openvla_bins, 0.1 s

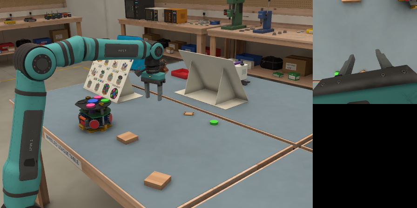R -13 -35 1626, 3 94 34, -78 -19 59, 62. Base. Camera 670, -4 -94 -34

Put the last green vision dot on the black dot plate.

150 132 128 128 128 128 145 128 128 128
